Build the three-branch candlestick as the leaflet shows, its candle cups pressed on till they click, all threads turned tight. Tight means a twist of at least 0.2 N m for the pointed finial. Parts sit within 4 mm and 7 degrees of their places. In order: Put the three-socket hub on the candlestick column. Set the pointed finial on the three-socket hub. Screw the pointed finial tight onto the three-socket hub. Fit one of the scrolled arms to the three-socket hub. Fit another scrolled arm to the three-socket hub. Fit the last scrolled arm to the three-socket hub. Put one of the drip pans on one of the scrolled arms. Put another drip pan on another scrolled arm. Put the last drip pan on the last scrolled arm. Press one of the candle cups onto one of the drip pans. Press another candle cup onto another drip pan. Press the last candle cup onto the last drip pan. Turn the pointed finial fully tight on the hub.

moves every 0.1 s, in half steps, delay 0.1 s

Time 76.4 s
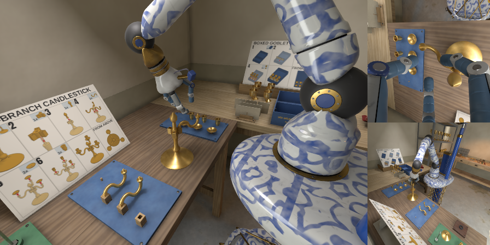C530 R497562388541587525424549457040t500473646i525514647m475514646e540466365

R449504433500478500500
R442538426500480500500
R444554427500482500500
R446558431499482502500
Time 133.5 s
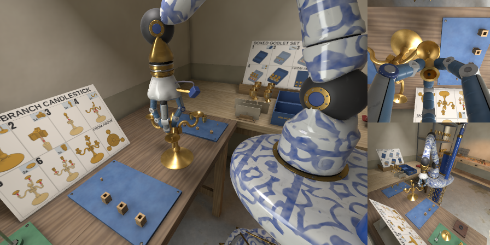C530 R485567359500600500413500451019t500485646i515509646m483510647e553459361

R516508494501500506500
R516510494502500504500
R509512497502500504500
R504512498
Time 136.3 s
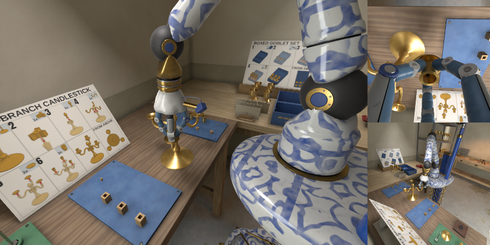C530 R488574358496600506413500450017t500486645i513507644m481508647e552459359

R501502498496500499500
R501500498
R500500497
hold
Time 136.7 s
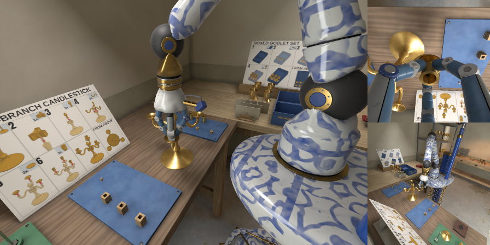C530 R488574358496600504413499451017t500486645i513507644m481508647e553459359

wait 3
R501502498t500515492i483491490m524489487
R501500498t500505498i494497498m509496497
R500498497t500499500i501500500m499500500
R500492497t500499500i501500500m499500500
R501482498t500499499i501501499m499501499
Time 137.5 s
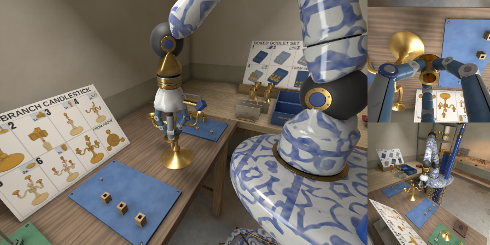C530 R488573358496600504413499450019t500484646i514507645m479508647e553459359

R503466500t500499499i502501499m499501499
R503444507t500493499i505503500m497503499
R505428518498500499500t500485500i512508501m493507499
R513438548t500483500i513508502m493508499
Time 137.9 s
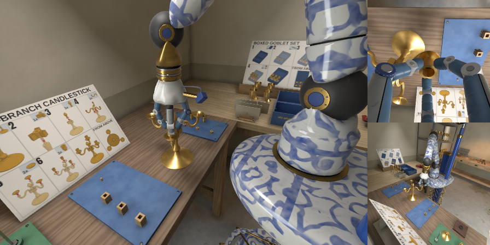C530 R488566358496600504413499450027t500481646i517509644m476510647e557456355

R520464580497500498500t500491501i508505502m497505500
R524500602t500498501m500501500
R526528606
R527542604e501520572
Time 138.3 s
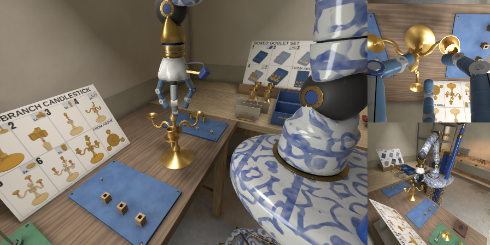C530 R491558373497600502413498450049t500467646i527516646m471517647e562455354

R527544602501500498500e501526576
R526544603500500497500e500530573
R526544603e498532569
R527546604
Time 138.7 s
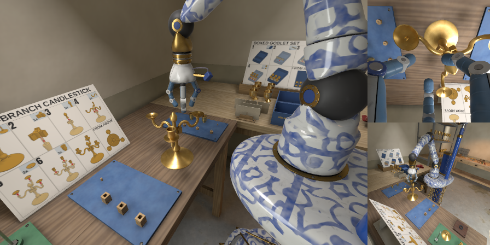C530 R496567395498600501413499450048t500468647i527516647m472516647e562461369

R527546604
R526546603501500498500
R526546603
R527546604501500498500
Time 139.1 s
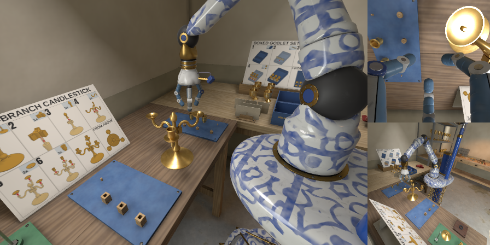C530 R502577416499600500413499450048t500468647i527516647m472516647e562469384

R528546603
R533550596501500498500
R543556586
R551560570
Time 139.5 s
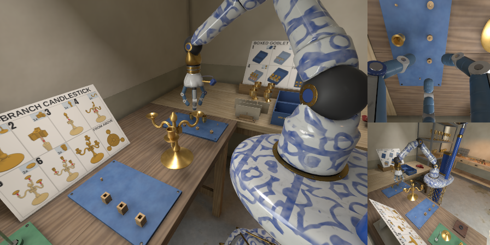C530 R508586437500600499413499450048t500468647i527516647m472516647e563480397

R554558552
R544544531500500500500e523528523
R531530515e519518515
R517516504e508508506
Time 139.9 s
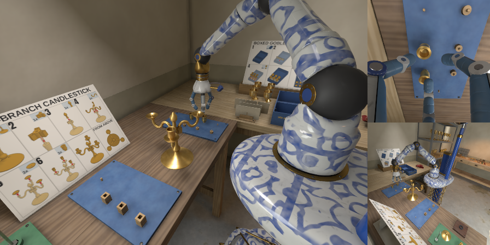C530 R518598449500600499413499450048t500468647i527516647m472516647e567488404

Re502502501
hold
hold
R500512500t500503500i498499500m502499500
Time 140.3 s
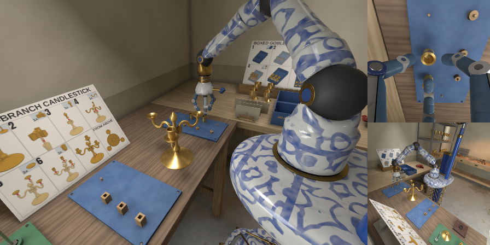C530 R520600450500600499413499450048t500468647i527516647m472516647e569489405

R500526500t500505500i496498500m504498500
R498538499t500505500i496498500m504498500
R498542499t500505500i496498500m504498500
R500536500t500505500i496498500m504498500
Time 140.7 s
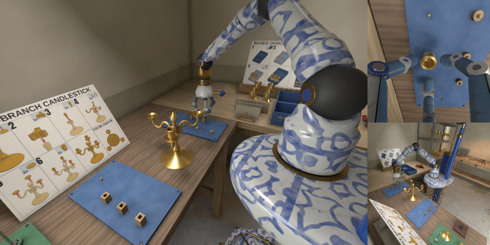C530 R520605449500600499413499450041t500472647i524514647m475514647e568492406

R502526501t500505500i496498500m504498500
R501512498t500505500i496497500m504498500
Rt500505500i496497500m504498500
Rt500505500i496497500m504498500
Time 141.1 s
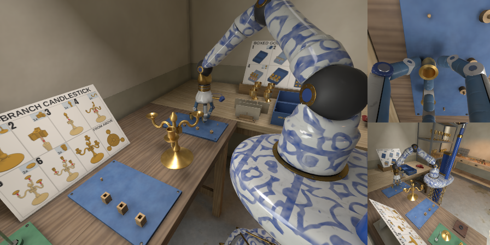C530 R520610449500600499413499450030t500478647i520512647m479512647e566495408

Rt500505500i496498500m504498500
Rt500503500i495498500m504497500
Rt500500499i498499500m500499500
Rt500509496i490494495m510494495
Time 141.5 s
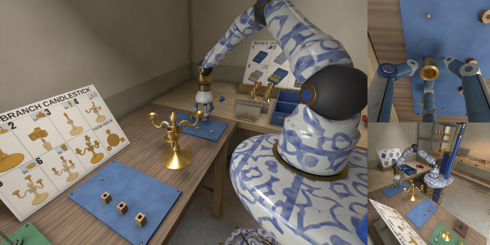C530 R520610449500600499413499450022t500482647i517509647m482511647e566495408

Rt500517491i481489488m520489488
Rt500523488i474485482m527485482
Ri475486483
Rt500520489i475487483
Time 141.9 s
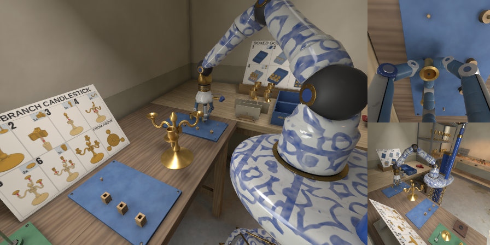C530 R520610449500600499413499450019t500484646i515507646m483510646e566495408

R500494500
R500488500i475488483
R500480500
R497470498
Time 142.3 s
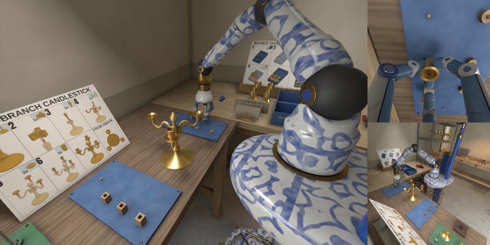C530 R520609449500600499413499450018t500485646i515507646m483510646e567494408

R486458488
R471448475
R451444461
R436442448
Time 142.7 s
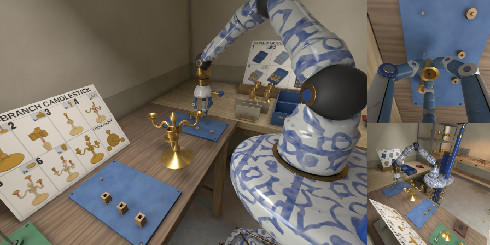C530 R517601447500600499413499450018t500485646i515507646m483510646e566489404

R431444442500500500500i474489483m526484482
R427446440
R427446440e469476471
R427446440e471480472
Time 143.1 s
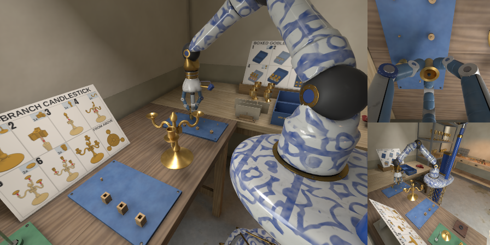C530 R503589435500600500413500450018t500485646i515508646m483510646e559481397

R427446440500500500500e469482471
R427446440
R427446440
R427448440
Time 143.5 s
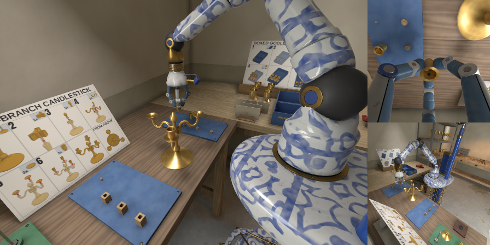C530 R488578422500600500413500450018t500485646i515508646m483510646e553477391

R426452434
R428460433
R436476434
R447490436
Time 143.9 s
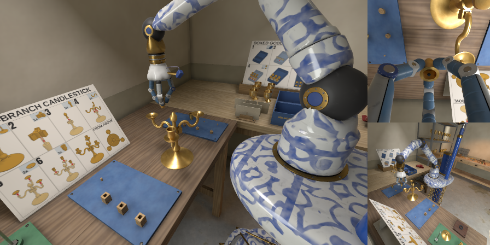C530 R473568409500600500413500450018t500485646i515508646m483510646e545475385

R464498450
R477502467
R490502483
hold
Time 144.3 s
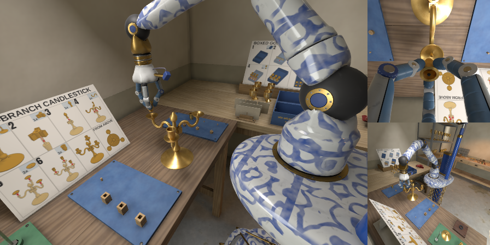C530 R464567398501600500413501450018t500485646i515508646m483510646e539476381

Rt500519490i474490484
R502500501
hold
hold
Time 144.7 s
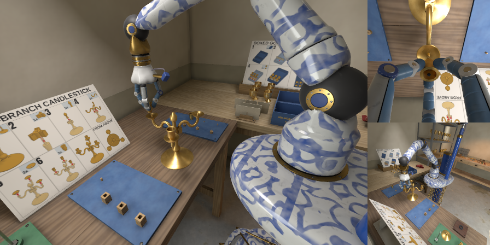C530 R464567397500600500413500450018t500485646i514509646m483510646e538476381

R504506501496502502500
R507512500
R506512499496500502500
R504510498
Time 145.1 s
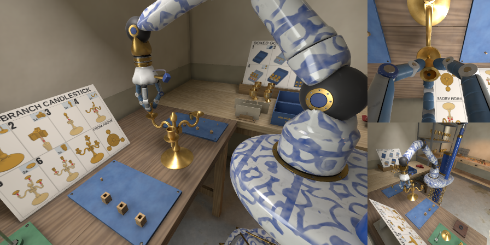C530 R465569397500600498413499451018t500485646i514509646m483510646e539476382

R503510500
R502510501
R500512500t499518490i475489484m527486482
R497512500
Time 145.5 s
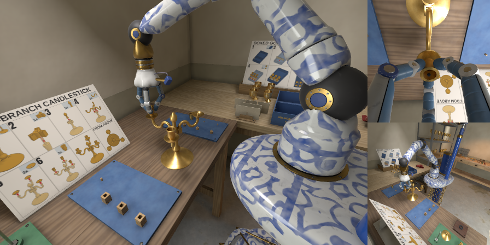C530 R465571397499600497413498451018t500485646i514509646m483510646e539476383

Rt499518490m528486481
hold
hold
R500504500
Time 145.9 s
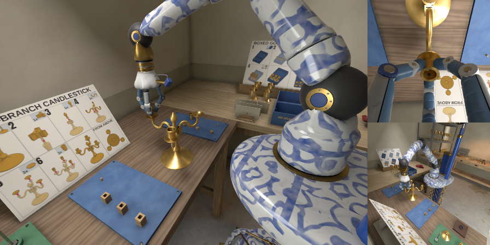C530 R465572397499600497413498451018t500485646i515508646m483510646e539477383

R499508502498500499500
R499512502
R497514500498500496500
R497516500
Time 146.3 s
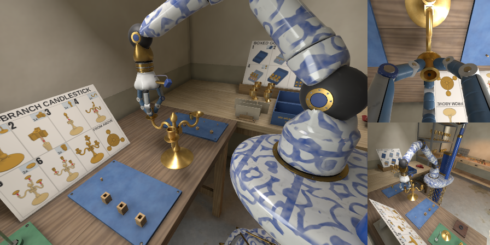C530 R465573397500600496413498451018t500485645i515508646m483510646e538478384

R497516500
R499518502500500497500
R499518502498500496500
R499520502
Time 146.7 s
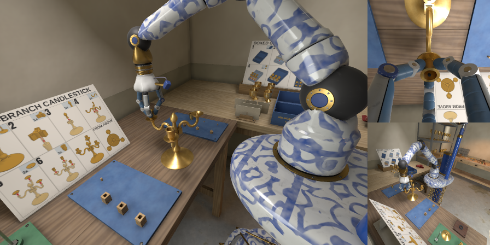C530 R465575397501600495413499451018t500486645i514508645m483511646e537480384

R499500502500500500500t500519490i476486484m525485484
R499504502
hold
hold
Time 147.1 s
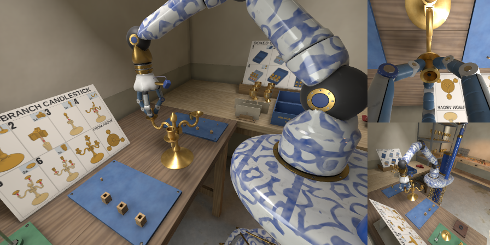C530 R465574397502600495413499451018t500485645i516507645m484509645e537479384

R496510502
hold
hold
R499512502499500502500
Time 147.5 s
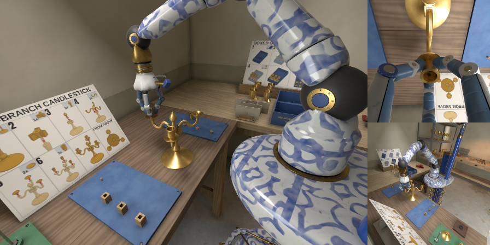C530 R465574397502600495413499451017t500485645i516507645m484509645e537479384

R500508500
R500506500502500501500
R497506500
R496506502
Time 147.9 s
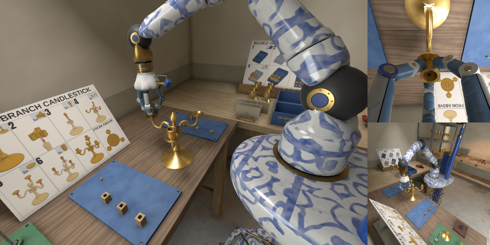C530 R465573397501600495413499451018t500485645i516506645m484510645e538478384

R496506502
hold
hold
R499502502
R500498500
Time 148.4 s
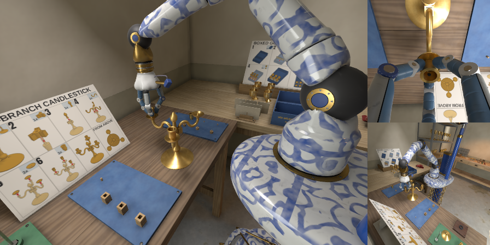C530 R465573397501600496413499451018t500485646i516506645m484510645e538478383

R500498500
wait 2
Rt500510495i486494493m513492493
R500496500t500499500i499500500m501500500
R500494500i501500500m499500500
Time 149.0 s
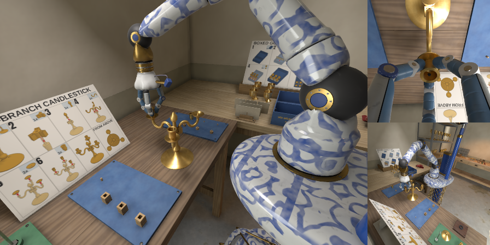C530 R466573397501600496413499451018t500485646i516507646m484510645e538478383

R500490500t500499500i501501500m499501500
R500478500t500499499i501501499m499501499
R500466503t500498499i501501499m498501499
R510458514t500489500i507505500m492504500
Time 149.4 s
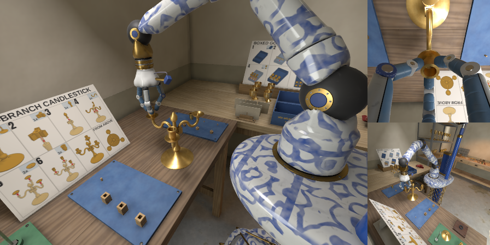C530 R466570397501600496413499451024t500482646i519508646m481511646e539477383

R520456531t500484500i510509500m487507501
R534484556502500501500m489506501
R546518574t500494501i505505501m496502501
R552542580i501501500m501499500
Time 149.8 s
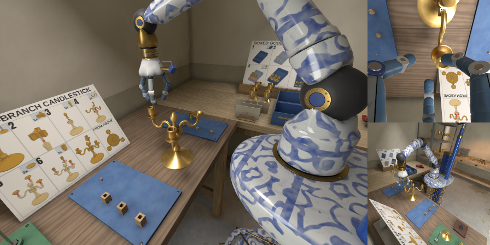C530 R471564405500600497413498451050t500467646i528516646m470517646e543474383

R550548579t500502500
R548552578503498500500t500501500
R548552578i499500500
R548552578503500500500e520532541
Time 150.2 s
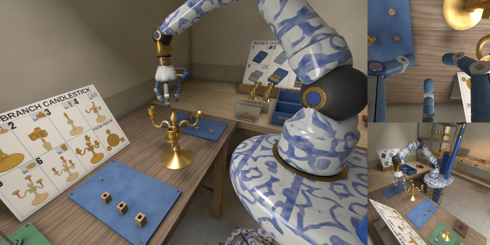C530 R481575422500600497413499450049t500468646i528516646m472516646e547478390

R548550578
R547550576
R547550576
R548550578504500501500
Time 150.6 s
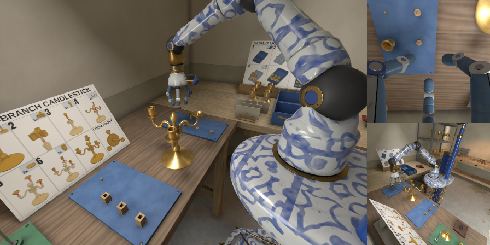C530 R491585438500600497413499450048t500468647i528516646m472516646e551486398

R550550576
R544546567
R537540560
R526528543
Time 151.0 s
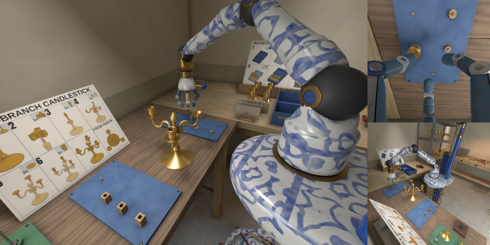C530 R500596454500600499413499450048t500468647i528516646m472516646e555495406

R518518527
R510508514
hold
R500500500502500501500
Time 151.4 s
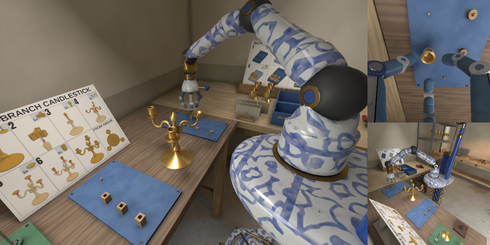C530 R503599459500600499413499450048t500468647i528516646m472516646e556500409

hold
hold
R501512498t500503500i498499500m502499500
R501526498t500505500i496498500m504498500
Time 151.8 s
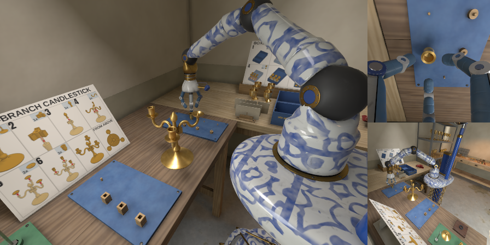C530 R503599459499600500413499450048t500468647i528516646m472516646e556499409

R501540498t500505500
R500544500t500505500i496498500m504498500
R500538500t500505500i496498500m504498500
R500528500t500505500i496498500m504498500
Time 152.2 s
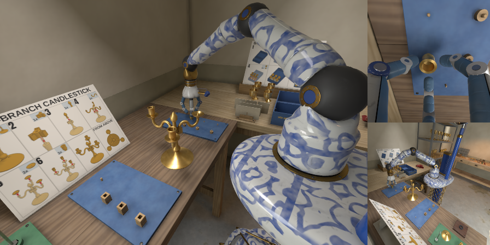C530 R503608459499600499413499450038t500474647i523514646m476514646e555503410

R501514498t500505500i496497500m504498500
Rt500505500i496497500m504498500
R500500500t500505500i496497500m504498500
Rt500505500i496498500m504498500
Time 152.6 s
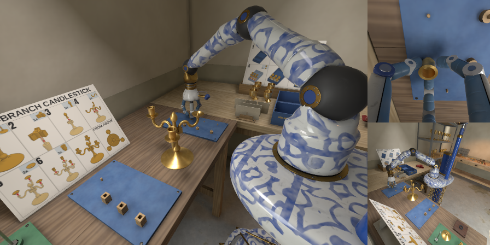C530 R504610459499600500413499450027t500480647i519511646m481511646e555505411

Rt500505500i496498500m504498500
Rt500499500i496498500m499500500
Rt500505497i495497497m505496497
Rt500513493i485491491m516490491
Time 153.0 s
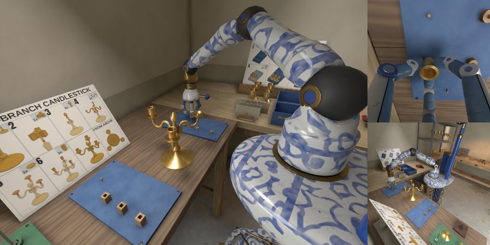C530 R504610459499600500413499450023t500481647i516509647m482511647e555505411

Rt500520490i479488486m524487486
Rt500516492i483490490m519489489
R500498500t500515493i483491491
R500494500i483492490m519489489
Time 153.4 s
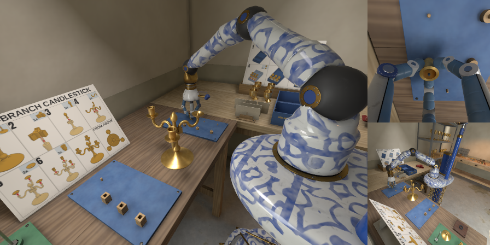C530 R504611459499600500413499450019t500484646i515508646m483510646e554505411

R500488500i482491490
R500478500
R500470497t500515492i481491489m520488488
R500458483t500516492i480491489m521487488e514468488
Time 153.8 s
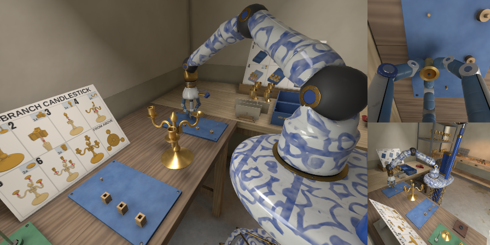C530 R503607459499600500413499450019t500484646i515508646m483510646e555504410

R500446466i480491488m521487487e517452480
R502436445i479490488m522487487e517434468
R500434427t500518490i477489485m524485484e515426457
R501434415t500519489i475488484m526485483e515424450
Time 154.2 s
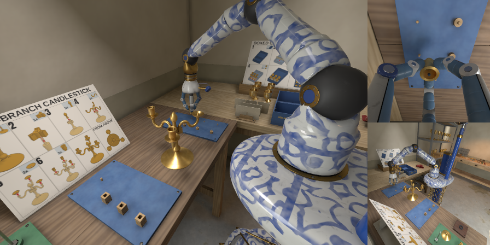C530 R504596450499600500413499450019t500484646i515508646m483510646e558494406

R500434412e516428445
R500434412e516434443
R500436412t500519490
R500436412
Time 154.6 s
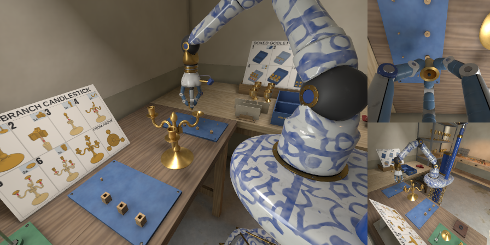C530 R504582432499600501413500450018t500485645i515508645m483510646e561478394

R500438412
R502442409
R504450407
R507468410
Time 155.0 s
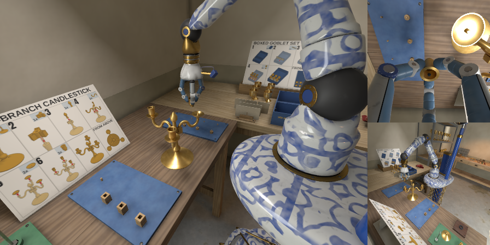C530 R504570413499600501413500450018t500485646i515508645m483510646e564466379

R510484419
R509496438
R509502460
R504504481
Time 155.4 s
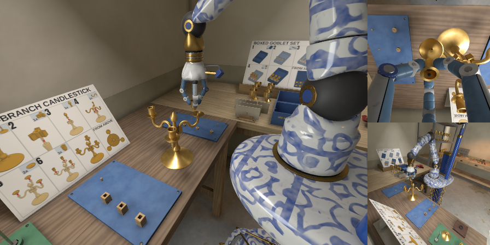C530 R506567398500600501413500450018t500485646i515508645m483510646e566459366

R502502494
hold
hold
R504500501498500503500
R509502501498500506500i475489484m526484482
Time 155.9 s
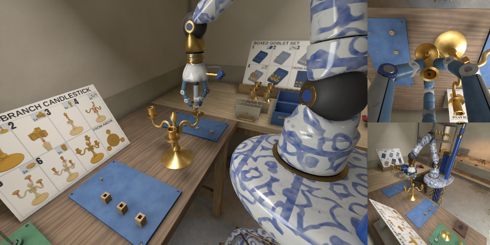C530 R507567397500600500413500450018t500485646i515508645m483510646e566458364

R513502499500500507500
R513502499500500507500
R508504499498500506500
R504508501
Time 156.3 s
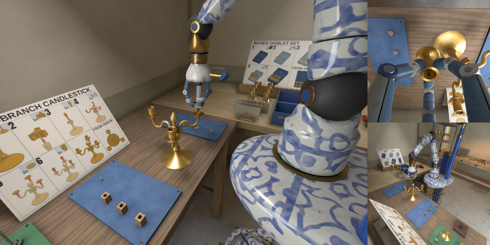C530 R509568396495600499413495450018t500485646i515509645m483510646e568457362

R503510500499500502500
R501510498
R500510500
R500510500
